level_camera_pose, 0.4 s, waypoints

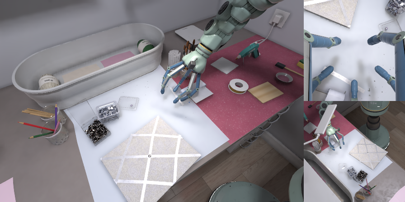R 67 507 459, -53 81 -24, -17 18 97, 93, tips 0 -53 191, 50 -16 191, 31 42 191, -31 42 192, -50 -16 191. Camera 567, -3 77 64, 100 4 0
R517627365447581476483518597093t500500500i500500500m500500500r500500500l500500500

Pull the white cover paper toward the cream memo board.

R516630365447582477484518597115t500490500i511497500m507510500r493510500l489497500
